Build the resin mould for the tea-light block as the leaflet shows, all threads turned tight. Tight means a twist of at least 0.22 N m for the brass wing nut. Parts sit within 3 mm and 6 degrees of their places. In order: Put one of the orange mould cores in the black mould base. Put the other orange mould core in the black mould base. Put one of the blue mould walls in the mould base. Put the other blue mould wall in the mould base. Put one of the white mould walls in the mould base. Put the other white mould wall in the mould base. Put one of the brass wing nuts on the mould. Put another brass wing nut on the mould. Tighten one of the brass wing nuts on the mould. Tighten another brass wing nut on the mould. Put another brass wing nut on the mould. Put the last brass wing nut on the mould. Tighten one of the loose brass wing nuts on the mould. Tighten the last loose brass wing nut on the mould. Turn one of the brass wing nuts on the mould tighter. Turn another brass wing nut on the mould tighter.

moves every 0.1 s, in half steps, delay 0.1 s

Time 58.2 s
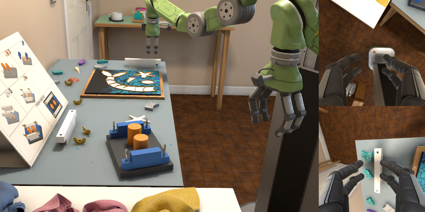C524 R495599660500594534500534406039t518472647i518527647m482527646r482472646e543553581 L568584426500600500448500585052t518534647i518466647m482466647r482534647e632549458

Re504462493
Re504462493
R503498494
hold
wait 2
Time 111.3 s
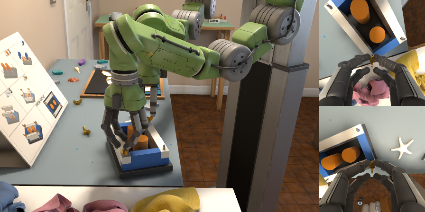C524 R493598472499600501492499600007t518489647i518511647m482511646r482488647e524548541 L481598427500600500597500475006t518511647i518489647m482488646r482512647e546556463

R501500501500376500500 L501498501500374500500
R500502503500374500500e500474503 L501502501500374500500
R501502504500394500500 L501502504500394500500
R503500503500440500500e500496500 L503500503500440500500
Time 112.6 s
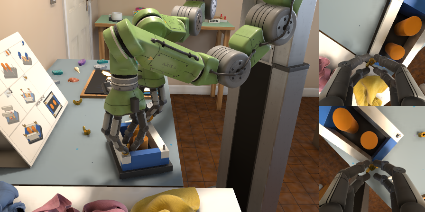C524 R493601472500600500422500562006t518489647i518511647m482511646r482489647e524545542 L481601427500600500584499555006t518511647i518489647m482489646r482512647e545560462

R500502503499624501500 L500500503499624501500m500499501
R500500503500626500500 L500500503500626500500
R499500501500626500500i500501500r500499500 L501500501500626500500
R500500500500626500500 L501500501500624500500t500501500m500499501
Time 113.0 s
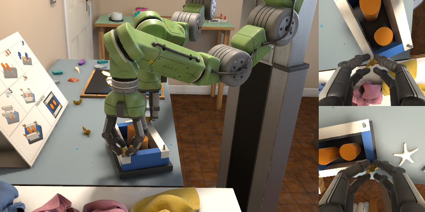C524 R493602472500600500495500600006t518489647i518511647m482511646r482489647e524550542 L481603427500600500596500472006t518511647i518489647m482489646r482512647e546559463

R501500501500624500500 L501498501500624500500
R500500503500626500500 L500498503500626500500
R500500503500626500500 L501500501500626500500
R501500501500626500500 L501498501500626500500
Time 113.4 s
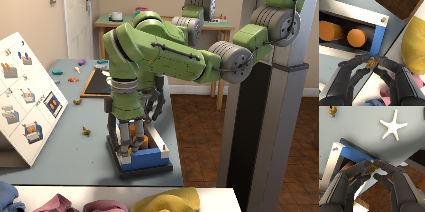C524 R493602472500600500575500566007t518489647i518512647m482511646r482489646e524554541 L481603427500600500539500408007t518511646i518489647m482489647r482512647e547557463

R501500501500624500500 L501498501499626501500
R501498501500624500500 L500498503499626501500
R501498501500626500500 L500498503500626500500m500499500
R501496501500612500500 L501496501500612500500
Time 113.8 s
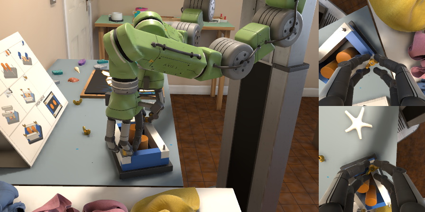C524 R493603472500600500598500483007t518489647i518512647m482511646r482489646e524558541 L481603427500600500452500413007t519511646i518489647m482488647r482512647e547555463

R501484501500542500500r500499500 L501484501500542500500t500501501
R500472500500464500500e499474499 L501472501500464500500e497496497
R501474501500408500500e499478499 L500472503500408500500m500501500e494496497
R501486504500384500500r500501500 L501486501500384500500t500499500
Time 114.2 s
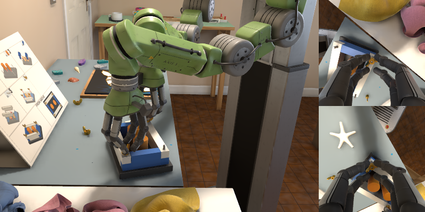C524 R493600472500600500587500451007t518489647i518512647m482511646r482488647e523558540 L481600426500600500426500433008t519512647i518489647m482488647r482512647e547553463

R501496504500376500500 L501496501500376500500
R501498501500376500500 L501496501499374499500
R500500500500374500500 L500498503499374499500
R501498501500374500500 L500498503500376500500
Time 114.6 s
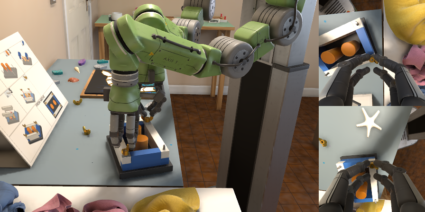C524 R493598472500600500594500534007t518489647i518512647m482511646r482489647e524554540 L481598426500600500502500400007t519512647i518489647m482489647r482512647e546554463

R500498503500374500500 L501500501500374500500
R500498503500374500500 L501498501500374500500
R501498501500374500500 L503498503500374500500
R503500503500376500500 L501498501500376500500
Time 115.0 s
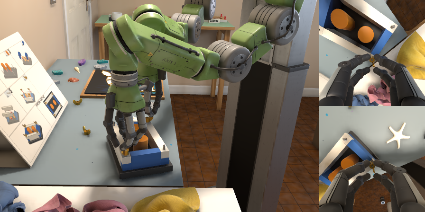C524 R493598472500600500532500595007t518489647i518512647m482511646r482489647e524550541 L481598426500600500579500439007t519511647i518489647m482489647r482512647e546557463

R501500501499376501500 L501498501500376500500
R500498503499374501500 L501498501500374500500
R501500501500374500500 L501500501500374500500
R501504501500388500500e500478500 L501504501500388500500
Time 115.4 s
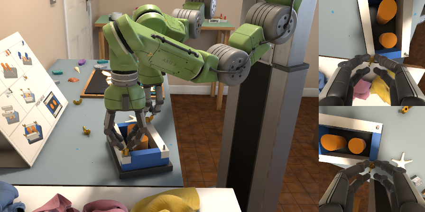C524 R493598472499600500446500584007t518489647i518512647m482511646r482489647e524546542 L481598427500600500597500524007t519511647i518489647m482489647r482512647e545559462

R501518501500458500500 L501516501500458500500
R501528504500536500500 L503526503500536500500
R501520501500592500500 L503520503499592501500
R501508501499616499500 L501508504499616501500
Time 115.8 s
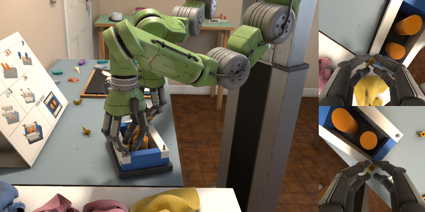C524 R493602472500600500422499562007t518489647i518512647m482511646r482489646e524545542 L481602426500600500584499554007t519511647i518489647m482489647r482512647e545561462

R501500501499624501500r500499500 L500502503500624500500
R499500501500626500500 L500500503500624500500m500499500
R499500501500626500500r500498501 L501500501500626500500t500500499
R500500503500626500500i500499500e497512497 L501500501500626500500e499496499
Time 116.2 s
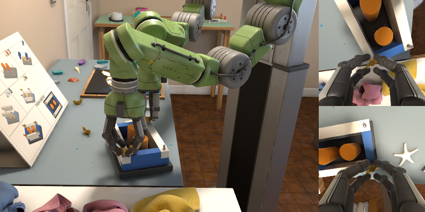C524 R493603472500600500495500600007t518489647i518512647m482511646r482490646e524550542 L481603426500600500596500473007t519511647i518489647m482489647r482512647e546561463

R501500501500626500500 L501500501500626500500
R501500501500626500500r500498501 L500498503500626500500t499501500
R501498501500626500500 L501498501500626500500
R500500503500624500500 L501498501500624500500
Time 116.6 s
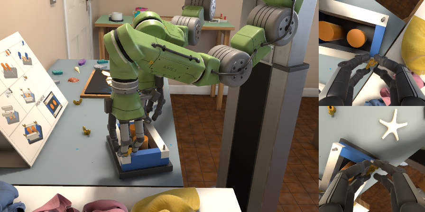C524 R493603472500600500575500566007t518489647i518511647m482511646r482489647e524553541 L481603427500600500538500408007t519511646i518489647m482489646r482512647e546560463

R500500500500626500500r500498500 L501498501499626501500
R501500501500626500500 L500498503499626501500m500499500
R501498501500626500500 L500498503500626500500
R500496503500610500500i500500499r500499500 L500496503500612500500t500500501
